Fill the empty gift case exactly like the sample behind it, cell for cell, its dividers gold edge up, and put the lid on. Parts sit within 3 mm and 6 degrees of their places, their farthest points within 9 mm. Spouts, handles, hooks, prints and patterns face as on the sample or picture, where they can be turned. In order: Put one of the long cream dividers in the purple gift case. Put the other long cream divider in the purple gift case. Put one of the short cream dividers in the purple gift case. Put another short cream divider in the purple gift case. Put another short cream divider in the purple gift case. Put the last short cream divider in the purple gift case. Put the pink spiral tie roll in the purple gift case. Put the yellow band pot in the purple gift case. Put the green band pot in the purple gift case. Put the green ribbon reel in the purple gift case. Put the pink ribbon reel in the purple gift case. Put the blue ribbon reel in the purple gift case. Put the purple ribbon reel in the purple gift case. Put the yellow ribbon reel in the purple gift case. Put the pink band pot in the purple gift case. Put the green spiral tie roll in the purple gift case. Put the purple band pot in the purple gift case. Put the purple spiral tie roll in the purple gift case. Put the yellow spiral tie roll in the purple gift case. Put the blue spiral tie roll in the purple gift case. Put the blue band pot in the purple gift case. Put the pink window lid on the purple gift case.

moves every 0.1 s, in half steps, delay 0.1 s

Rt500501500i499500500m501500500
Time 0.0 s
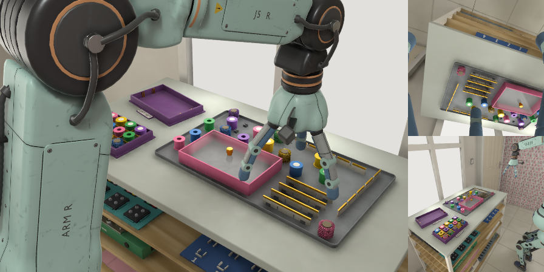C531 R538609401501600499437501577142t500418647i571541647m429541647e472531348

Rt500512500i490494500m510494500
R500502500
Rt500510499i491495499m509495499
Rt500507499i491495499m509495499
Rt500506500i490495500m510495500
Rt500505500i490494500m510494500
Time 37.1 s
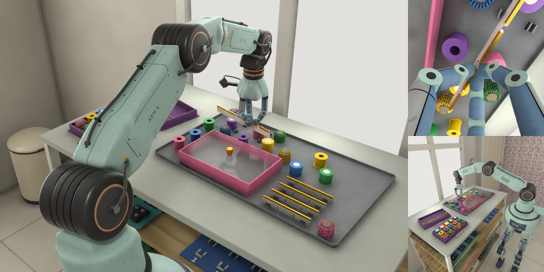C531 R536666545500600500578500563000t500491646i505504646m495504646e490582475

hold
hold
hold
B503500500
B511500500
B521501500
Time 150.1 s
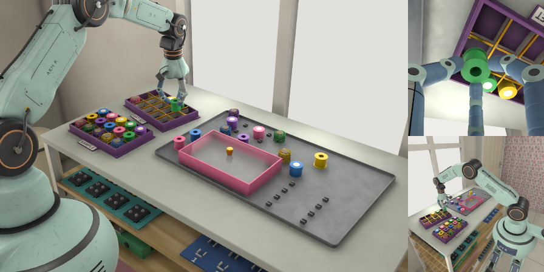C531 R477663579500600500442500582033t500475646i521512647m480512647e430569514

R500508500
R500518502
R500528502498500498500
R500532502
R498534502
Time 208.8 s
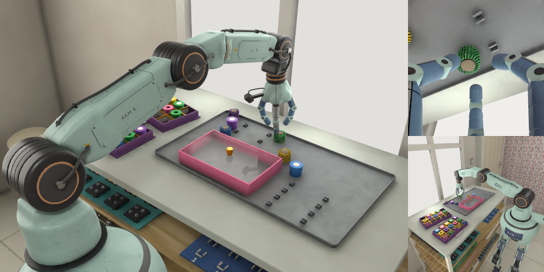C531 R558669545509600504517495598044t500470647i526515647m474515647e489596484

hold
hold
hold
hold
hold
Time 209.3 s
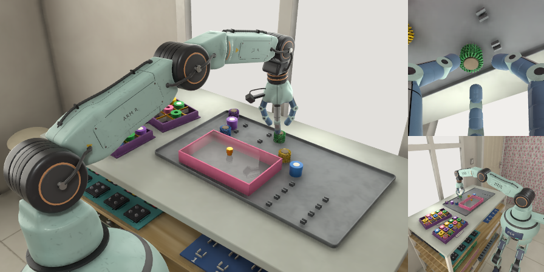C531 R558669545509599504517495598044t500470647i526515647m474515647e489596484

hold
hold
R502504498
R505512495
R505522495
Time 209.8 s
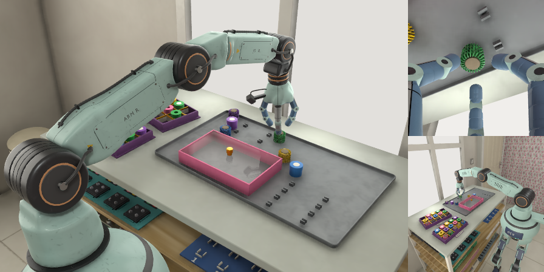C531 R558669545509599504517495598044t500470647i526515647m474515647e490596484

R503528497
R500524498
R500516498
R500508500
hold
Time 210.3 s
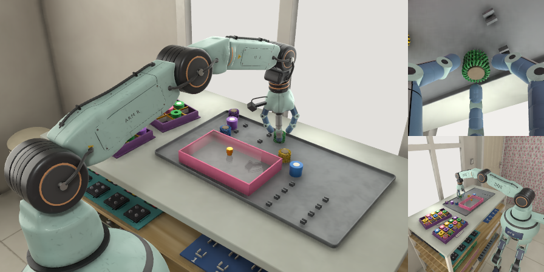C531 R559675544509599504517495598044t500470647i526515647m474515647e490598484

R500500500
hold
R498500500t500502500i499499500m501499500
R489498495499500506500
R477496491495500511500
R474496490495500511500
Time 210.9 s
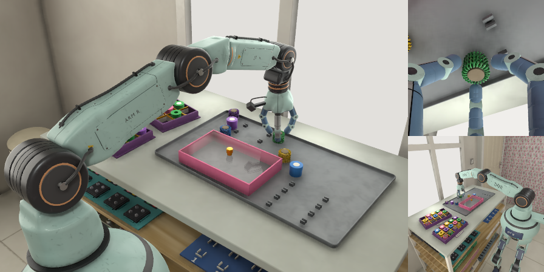C531 R557675543507600503517496598041t500472647i525514647m475514647e490597484

R475496492495500511500
R485498495496500507500
R495500497499500504500
hold
hold
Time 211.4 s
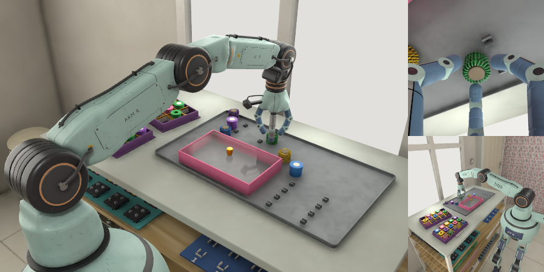C531 R553674542500600500517500598041t500472647i525514647m475514647e490597484

Rt500506500i496498500m505498500
hold
Rt500506500i495498500m505497500
Rt500502499i498499499m502499499
Rt500504498i495497498m505497498
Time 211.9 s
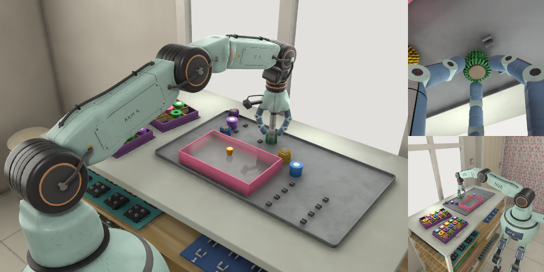C531 R553674542500600500517500598034t500477647i522513647m478513647e490597484

hold
R500498500
R500490500
R500480502
R493464505500504500500
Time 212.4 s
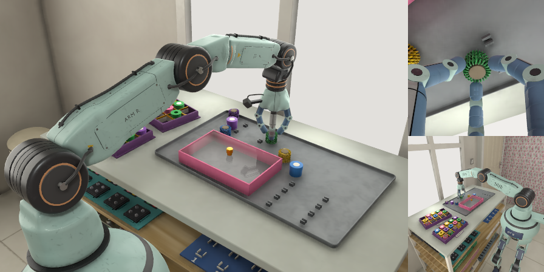C531 R553673542500600500517500598033t500477647i522513647m479513647e490596484

R482452508500508500500
R456452521500514500500
R433464534500520500500
R417480541498524500500
R408492543498526502500
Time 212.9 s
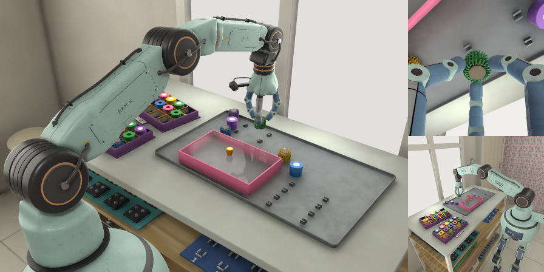C531 R542662547500600500530500596033t500477647i522513647m479513647e484587485

R406498545500526502500
R408498545500526500500
R408500545500526500500
R406500545500524502500
R408500543500524502500
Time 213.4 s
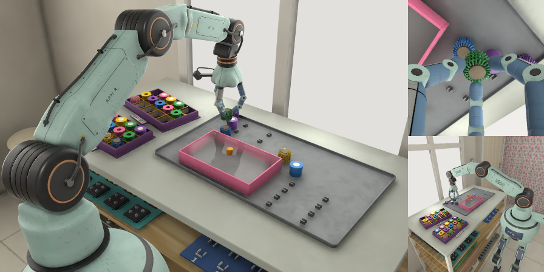C531 R516662559500600500552500585033t500477647i522513647m479513647e469578491

R408500545500526500500
R408500545500526500500
R406500545500526502500
R408500543502524502500
R406500545502524500500
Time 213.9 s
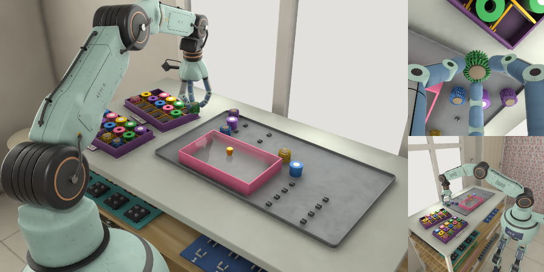C531 R488662573500600500573500568033t500477647i522513647m479513647e453577497

R406500545500526500500
R410502544500524502500
R424504536500520502500
R438504529500516500500
R459504519500510500500
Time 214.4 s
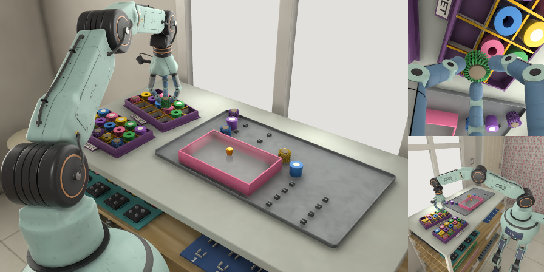C531 R466662583500600500585500552033t500477647i522513647m479513647e443582502

R475504511
R488502506
hold
R502500500502502500500
hold
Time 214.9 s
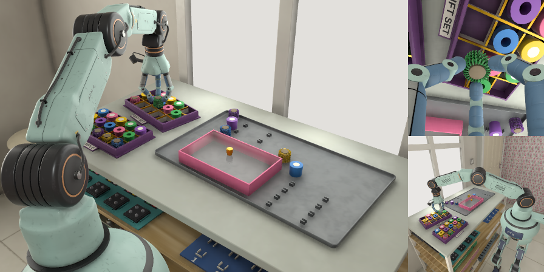C531 R462663585500600500586500550033t500477647i522513647m479513647e442584503

R500500500500500500500
hold
B501500500
B510500500
B525501500
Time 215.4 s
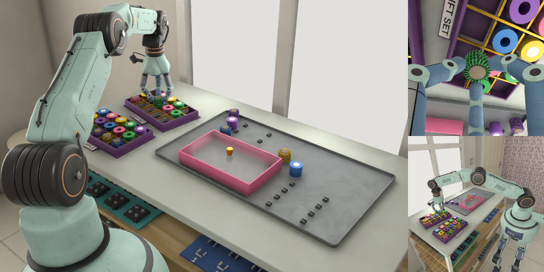C531 R462663585500600500587500550033t500477647i522513647m479513647e440583504

B538501500
B545501500
B542501500
B529500500
B512500500
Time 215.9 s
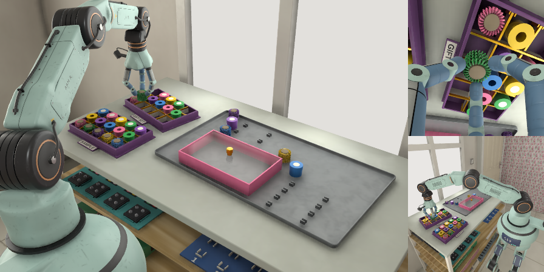C531 R446663599500600500587500550033t500477647i522513647m479513647e427583515

hold
hold
hold
hold
hold
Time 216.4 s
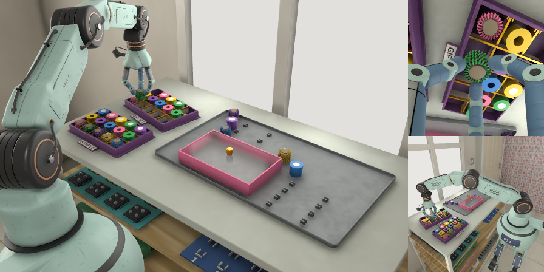C531 R446663599500600500587500550033t500477647i522513647m479513647e425583517

hold
hold
hold
R500506500t500502499m506498497
R502512500
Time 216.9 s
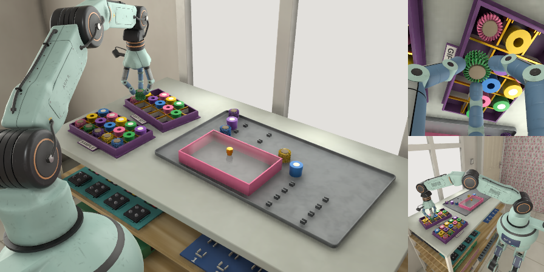C531 R445663599500600500587500550033t500477647i522513647m479513647e425583517

R502522500500500498500
R502530500t500503499i495498498m504498498
R502536500
R502534500
R500524500
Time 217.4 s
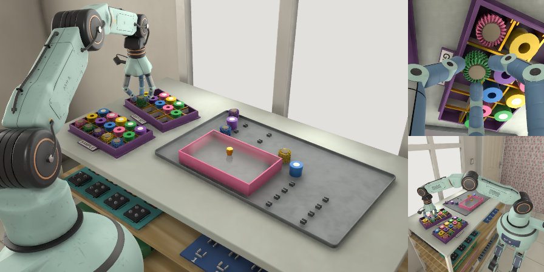C531 R446671599501600500587499550033t500477647i522512646m479513646e425586518

R500512500
R500506500
R500504500
hold
R500502500
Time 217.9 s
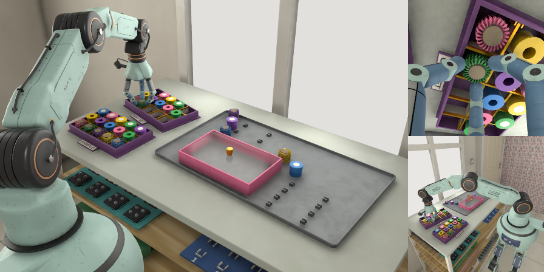C531 R446673599501600500586499550033t500477647i522512646m479513646e425587518

hold
hold
Ri496499499m503498499
Rt500501500i499500500m501499500
Rt500499500i501500500m499501500
Rt500497500i503501500m498502500
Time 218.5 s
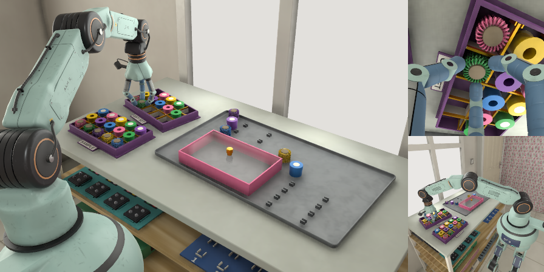C531 R446674599501600500586499550034t500476647i523513647m478513646e425587518

Rt500495500i504502500m496502500
Rm497502500
Rt500497500i501501500m498501500
hold
R500498500
R500490500
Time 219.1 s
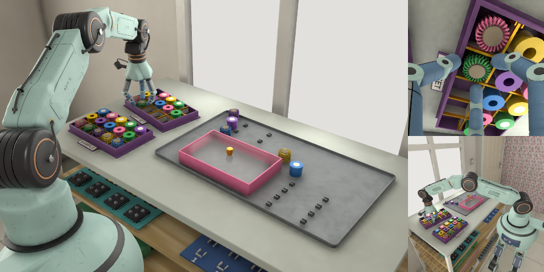C531 R446674599501600500586499550043t500471647i526515647m475515646e425587518

R502480498500502500500
R514476493498504500500
R532478487498506500500
R556484478500512500500
R577492468500518500500
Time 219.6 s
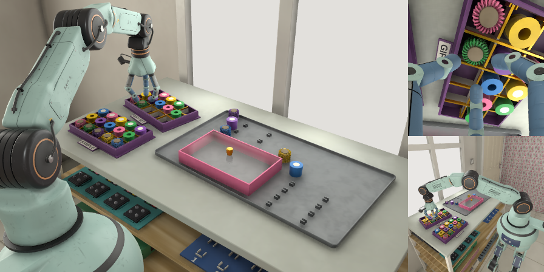C531 R451669597501600500588499547043t500471647i526515647m475515646e426585517

R593496461500522500500
R597498458500522500500
R600500457500522500500
R600502457500524500500
R602502457500524500500
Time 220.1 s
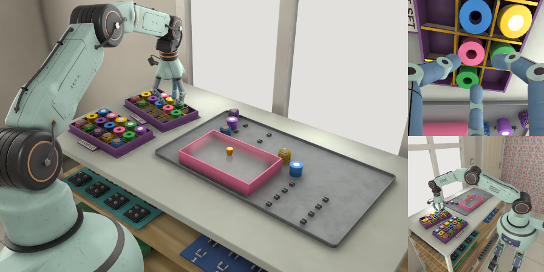C531 R476668586500600500596500528043t500471647i526515647m475515646e438581512

R599500459500522500500
R597500458500522500500
R600502457500524500500
R597500458500524500500
R595500460500522500500
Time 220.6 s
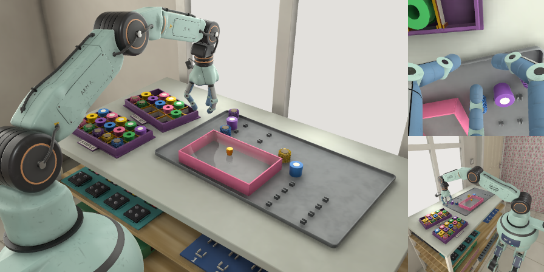C531 R504668575500600500600500506043t500471647i526515647m475515646e453584507

R586500464500520498500
R568502470500514498500
R548502480500508500500
R527500488500504500500
R512500494
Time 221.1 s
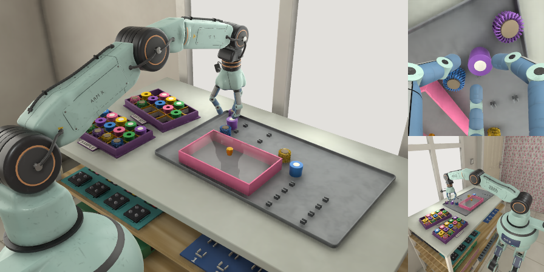C531 R522668567499600501600501492043t500471647i526515647m475515646e465592503

hold
hold
hold
R502506502
R502512502
R502522502
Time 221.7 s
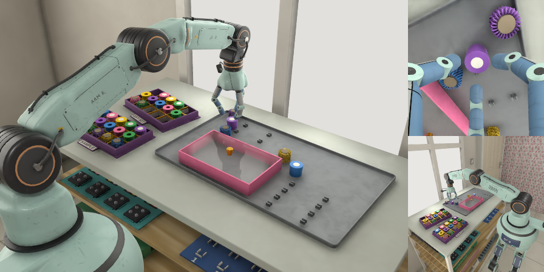C531 R523669566500600501600500492043t500471647i526515647m475515646e466593503

R500526502498500500500
R500522500
R500516500
R500508500
hold
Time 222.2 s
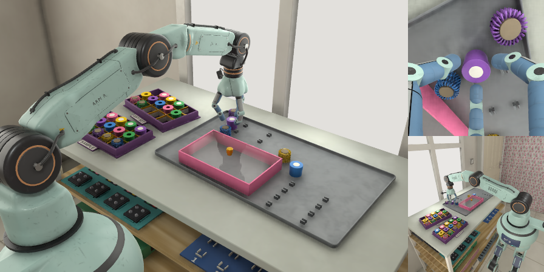C531 R524674566500600500600500492043t500471647i526515647m475515646e466596503

hold
Rt500506500i495497500m504498500
hold
Rt500506500i495497500m503498501
Rt500506500i495497500m504497501
Rt500502499i498499499m501499499
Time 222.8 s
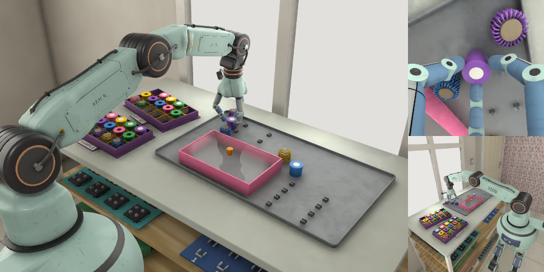C531 R524674566500600500600500492034t500476647i522512647m477514647e466596503

Rt500504498i495497498m504497498
R500500500
R500492500
R500480500t500503499
R493466505
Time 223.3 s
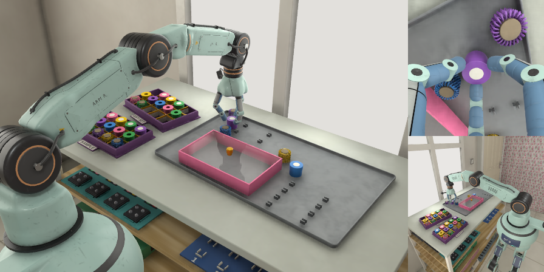C531 R524673566500600500600500492032t500477647i521512647m478513647e466596503

R481456510
R458458523
R437470535
R423484542
R413494548
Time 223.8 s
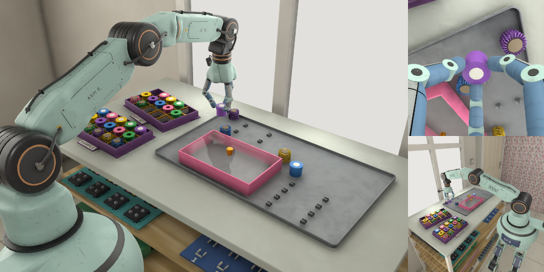C531 R513664572500600500600500492032t500477647i521512647m478513647e461590505

R411498548
R416498547
R428500539
R442502532
R460500522i496498498m505498498
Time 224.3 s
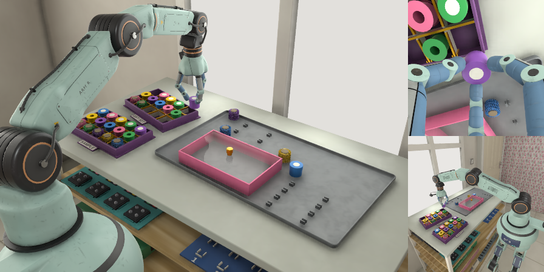C531 R491663584501600500600499491032t500477647i521512647m478513647e449586510

R477500511
R490500506502500502500
hold
hold
hold
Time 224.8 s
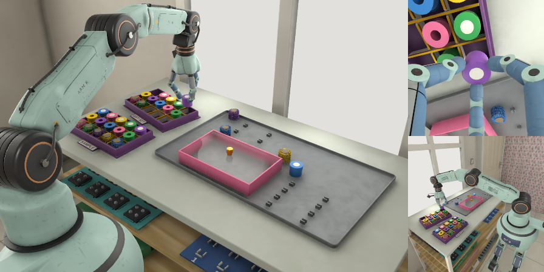C531 R487664587499600500600501491032t500477647i521512646m478513646e446587512

hold
hold
hold
R500498498
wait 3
R500506500
R500512502500500498500
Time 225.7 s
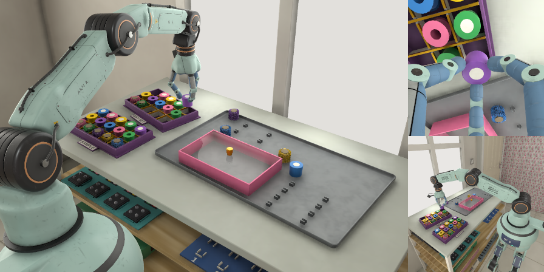C531 R487663587499600500600501491032t500477647i521512646m478513646e446586512

R498522502
R498530500498500498500
R498536500
R498536500
R500524500
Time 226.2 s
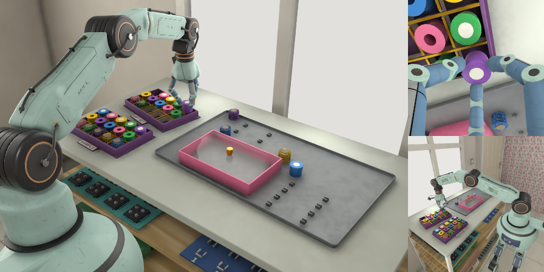C531 R486670587501600500600499491032t500477647i521512646m478513646e446588513

R500512500
R500506500
R500504500
hold
hold
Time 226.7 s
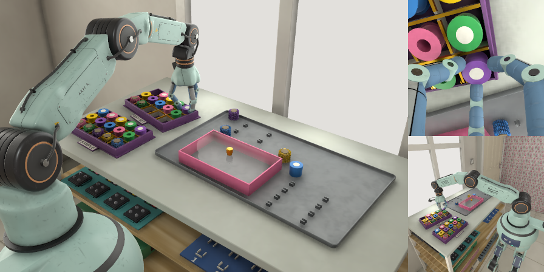C531 R486674587501600500600499492032t500477647i521512646m478513646e446590513

Rt500502499i497498499m503498499
Rt500501500i499499500m501499500
Rt500499500i501501500m499501500
Rt500497500i503502500m497502500
Rt500495500i504503500m496503500
Rt500494500i504502500m496502500
Rt500496500m499500500
Rm500499500
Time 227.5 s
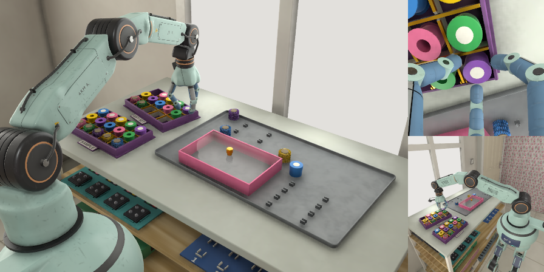C531 R486674587501600500600499492044t500471647i525515647m474516647e446590513

hold
R500492500
R502484500
R510478500
R521476497502502498500
R544482494507504497500
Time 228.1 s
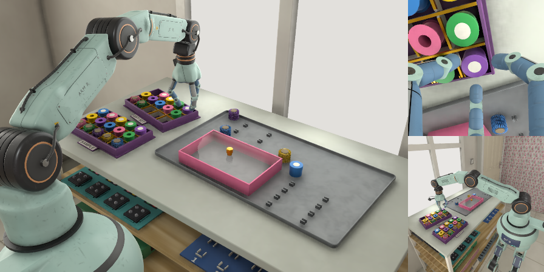C531 R488670587501600500600499491044t500470647i526515647m474515647e446589513

R566488490510504494500
R583496488510506492500
R591498486512506492500
R593500486512506492500
R589502487512506490500
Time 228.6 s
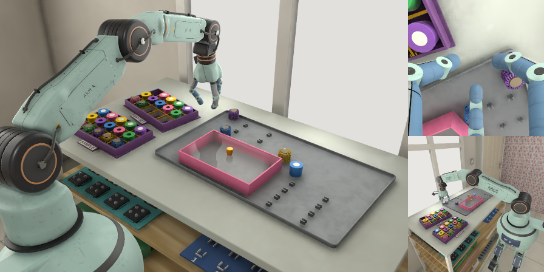C531 R508668584507599509599494486044t500470647i526515647m474515647e454589509

R576504488510504492500
R559504491508504493500
R540506495
R523506497
R511506498500500498500
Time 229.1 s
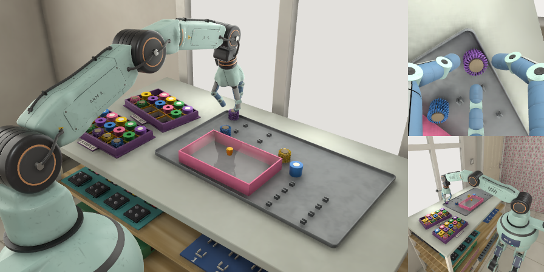C531 R525669582512598515598490482044t500470647i526515647m474515647e463594506

hold
hold
hold
hold
R500504500
R500512500
